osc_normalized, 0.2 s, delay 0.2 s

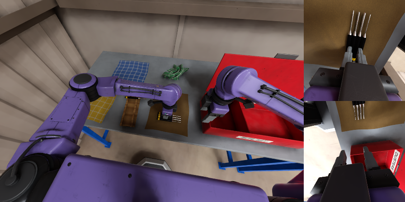R 373 -190 171, 0 0 -100, 100 2 0, 50. L 414 -26 30, 0 0 -100, -100 4 0, 17. Base. Head 9 56. Camera 120 11 603, 55 8 -83, 15 -99 0

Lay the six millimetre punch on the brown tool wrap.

[0.000, 0.000, 0.000, 0.000, 0.000, 0.000, -0.05, 0.038, 0.094, 0.077, -0.001, 0.002, 0.014, 0.65, 0.000, 0.000, 0.000, 0.000, 0.000]
